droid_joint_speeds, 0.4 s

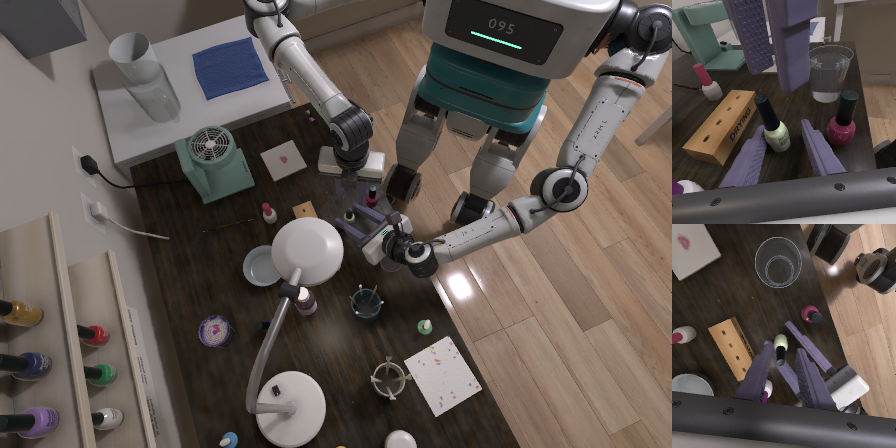R joints 96 38 -101 102 -87 82 -135, 458 -159 125, 1 0 -100, -32 95 0, 35. L joints 60 1 -83 43 -51 61 -94, 461 -166 21, -30 -81 -50, -94 34 0, 50. Torso joints 326. Base. Camera 859 44 994, -34 -22 -91, -46 89 -4

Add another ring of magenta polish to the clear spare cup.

[0.00, 0.03, -0.10, 0.51, -0.11, -0.13, 1.84, 0.73, 0.01, 0.02, 0.00, 0.03, 0.00, 0.00, 0.02, 0.61, -0.004, 0.000, 0.000, 0.000]
